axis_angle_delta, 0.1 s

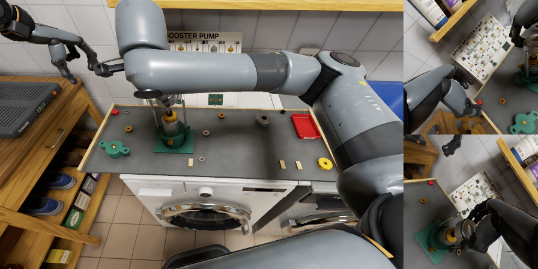R 527 5 239, 0 -15 -99, 100 3 -1, 51, tips 17 10 124, 26 77 124, 6 77 125, -14 42 56. L 618 217 276, -1 0 -100, -82 58 1, 52, tips 17 -12 124, 27 -81 125, 6 -81 125, -13 -40 66. Base. Head -12 52. Camera 124 -15 544, 61 -13 -78, -21 -98 0

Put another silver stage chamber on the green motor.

right position: 0.2 0.0 -0.5; gripper: 3.6; thumb: 0.1 1.2 -0.1; index: 0.0 -0.5 -0.1; middle: 0.0 -0.6 -0.1; ring: 0.0 -0.1 0.0
left position: 0.0 0.0 0.0; gripper: 5.3; thumb: 0.0 0.0 0.0; index: 0.0 0.0 0.0; middle: 0.0 0.0 0.0; ring: 0.0 0.0 0.0
base: 0.0 0.0 0.0
